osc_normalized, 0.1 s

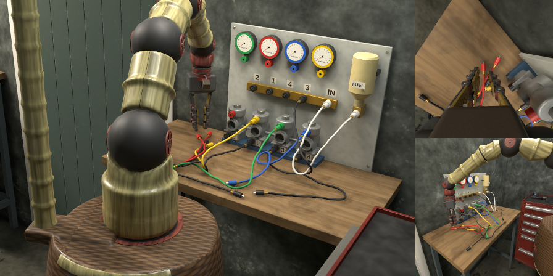R 775 14 63, -1 0 -100, 42 -91 0, 23. Base. Camera -915 -298 746, 91 15 -39, 18 -98 3

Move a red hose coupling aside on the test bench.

[0.017, 0.011, -0.068, 0.000, 0.000, 0.000, 0.70, 0.000, 0.000, 0.000]
